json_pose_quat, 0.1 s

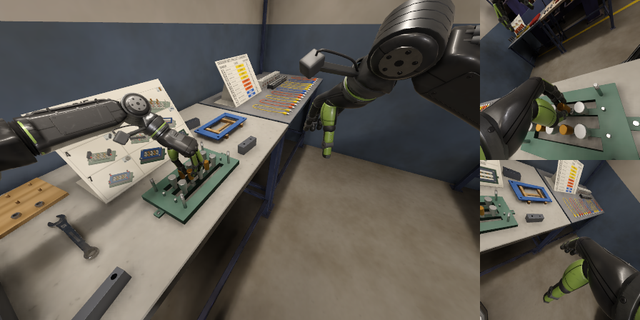R 457 -182 230, 0 0 -100, 100 0 0, 96, tips 15 -12 123, 21 106 124, 4 106 125, -13 107 122, -28 104 102. L 504 159 82, -2 -5 -100, 8 100 -5, 11, tips 15 -33 124, 23 -59 125, 6 -59 125, -10 -43 56, -22 -41 51. Base. Camera 109 0 441, 78 0 -62, 0 -100 0
{"right": {"position": [0.457, -0.182, 0.230], "rotation": [0.001, -0.708, -0.707, 0.001], "gripper": 0.096, "thumb": [0.015, -0.012, 0.123], "index": [0.021, 0.106, 0.124], "middle": [0.004, 0.106, 0.125], "ring": [-0.013, 0.107, 0.122], "little": [-0.028, 0.104, 0.102]}, "left": {"position": [0.504, 0.159, 0.082], "rotation": [0.009, -0.042, -0.999, 0.027], "gripper": 0.011, "thumb": [0.015, -0.033, 0.124], "index": [0.023, -0.059, 0.125], "middle": [0.006, -0.059, 0.125], "ring": [-0.010, -0.043, 0.056], "little": [-0.022, -0.041, 0.051]}, "base": [0.000, 0.000, 0.000]}

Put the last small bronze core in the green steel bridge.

{"left": {"position": [0.504, 0.159, 0.073], "gripper": 0.000, "thumb": [0.017, -0.053, 0.117], "index": [0.022, -0.048, 0.122], "middle": [0.005, -0.052, 0.121], "ring": [-0.010, -0.044, 0.056], "little": [-0.021, -0.041, 0.052]}}
